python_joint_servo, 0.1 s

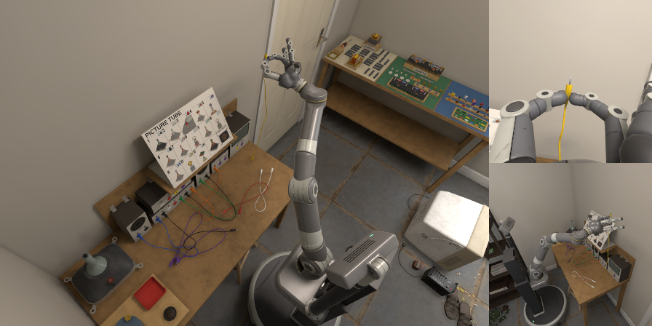R joints 3 29 -73 60 107 74 -16, 702 -357 728, 97 3 26, -1 -99 14, 2, tips 0 -18 161, 30 126 156, 0 8 160, -30 126 155. Torso joints 533. Camera 117 593 1460, 33 -49 -81, -77 -63 7
arm.servo_j([0.059, 0.509, -1.266, 1.044, 1.859, 1.283, -0.272])
arm.gripper.move(0.002)
arm.move_thumb(0.000, -0.018, 0.161)
arm.move_index(0.030, 0.126, 0.156)
arm.move_middle(0.000, 0.008, 0.160)
arm.move_ring(-0.030, 0.126, 0.155)
torso.move(0.533)

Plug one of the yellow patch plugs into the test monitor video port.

arm.servo_j([0.046, 0.503, -1.264, 1.067, 1.856, 1.286, -0.293])
arm.gripper.move(0.000)
arm.move_thumb(0.000, 0.007, 0.141)
arm.move_middle(0.000, -0.025, 0.132)
arm.move_ring(-0.030, 0.127, 0.156)
